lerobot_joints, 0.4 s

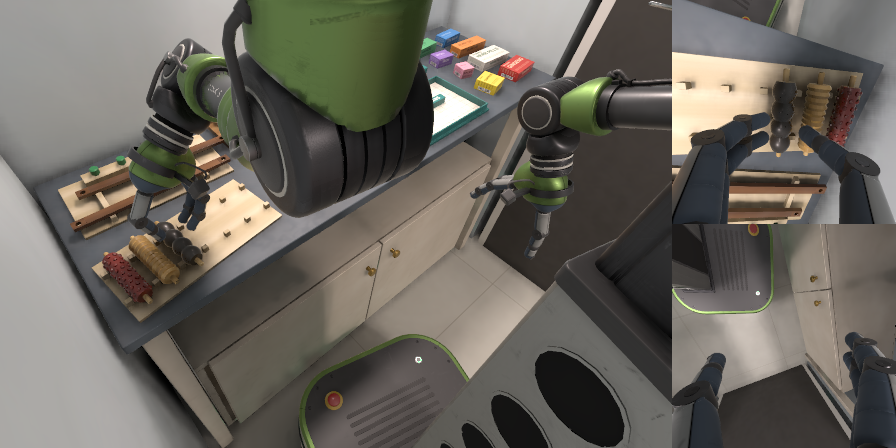R joints -6 -31 92 0 -89 0, 176 -211 804, 21 2 -98, 97 10 21, 126, tips 0 -75 146, 12 74 147, -12 74 147. L joints 7 -7 82 -46 -92 -67, 346 354 863, -7 14 -99, -40 90 16, 31, tips 0 25 145, 12 -24 147, -12 -24 147. Torso joints 835. Base. Camera -121 314 1350, 57 -31 -76, -43 -90 5
{"right_j1.pos": -5.5, "right_j2.pos": -31.3, "right_j3.pos": 92.1, "right_j4.pos": 0.0, "right_j5.pos": -88.6, "right_j6.pos": -0.3, "right_grip.pos": 100, "right_thumb_x.pos": 0.0, "right_thumb_y.pos": -74.9, "right_thumb_z.pos": 145.6, "right_index_x.pos": 11.5, "right_index_y.pos": 73.7, "right_index_z.pos": 146.7, "right_middle_x.pos": -11.5, "right_middle_y.pos": 73.7, "right_middle_z.pos": 146.7, "left_j1.pos": 6.9, "left_j2.pos": -7.1, "left_j3.pos": 81.6, "left_j4.pos": -46.2, "left_j5.pos": -92.3, "left_j6.pos": -67.4, "left_grip.pos": 25, "left_thumb_x.pos": 0.0, "left_thumb_y.pos": 24.9, "left_thumb_z.pos": 145.1, "left_index_x.pos": 11.5, "left_index_y.pos": -23.6, "left_index_z.pos": 146.7, "left_middle_x.pos": -11.5, "left_middle_y.pos": -23.5, "left_middle_z.pos": 146.7, "t1.pos": 835.3, "forward.pos": 0.0, "left.pos": 0.0, "turn_left.pos": 0.0}

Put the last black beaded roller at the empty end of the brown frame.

{"right_j1.pos": -5.6, "right_j2.pos": -31.3, "right_j3.pos": 92.1, "right_j4.pos": 0.1, "right_j5.pos": -88.6, "right_j6.pos": -0.3, "right_grip.pos": 100, "right_thumb_x.pos": 0.0, "right_thumb_y.pos": -74.8, "right_thumb_z.pos": 145.6, "right_index_x.pos": 11.5, "right_index_y.pos": 73.6, "right_index_z.pos": 146.8, "right_middle_x.pos": -11.5, "right_middle_y.pos": 73.6, "right_middle_z.pos": 146.8, "left_j1.pos": 7.2, "left_j2.pos": -6.4, "left_j3.pos": 79.2, "left_j4.pos": -46.2, "left_j5.pos": -90.8, "left_j6.pos": -66.3, "left_grip.pos": 25, "left_thumb_x.pos": 0.0, "left_thumb_y.pos": 24.5, "left_thumb_z.pos": 145.1, "left_index_x.pos": 11.5, "left_index_y.pos": -23.2, "left_index_z.pos": 146.7, "left_middle_x.pos": -11.5, "left_middle_y.pos": -23.2, "left_middle_z.pos": 146.7, "t1.pos": 835.3, "forward.pos": 0.1, "left.pos": 0.1, "turn_left.pos": 0.0}
